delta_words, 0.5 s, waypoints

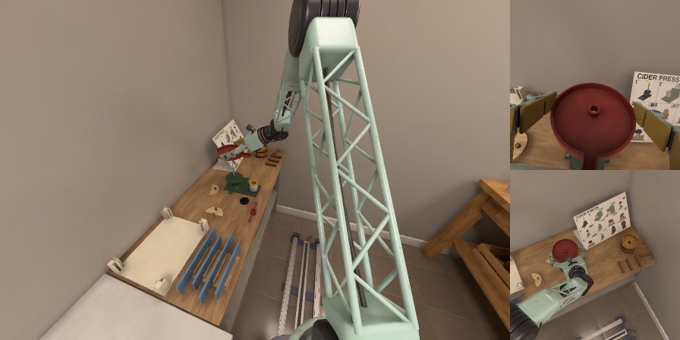R -154 495 895, -80 51 30, 35 -1 94, 158. Base. Head -20 36. Camera 1601, 0 58 81, 100 0 0

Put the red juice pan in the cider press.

R right 9 down 123 away 8 tipnear 1 ccw 1 close 10 B500500500
